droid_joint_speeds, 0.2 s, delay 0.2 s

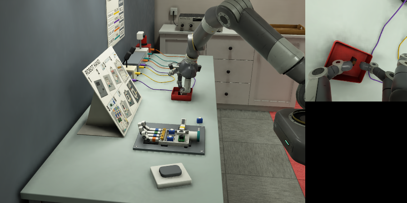R joints 26 48 -42 88 38 48 -25, 478 -569 33, 22 -26 -94, 22 -93 31, 17, tips 0 -22 158, 30 122 159, 0 19 160, -30 125 157. Torso joints 656. Camera 578 1099 643, 2 -93 -38, -100 -3 0

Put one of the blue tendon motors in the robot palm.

[-0.12, -0.21, -0.14, 0.01, -0.27, 0.21, 0.06, 0.93, 0.000, 0.018, -0.003, 0.000, -0.005, 0.005, 0.000, -0.015, -0.002, 0.000, -0.005, 0.005, 0.000]
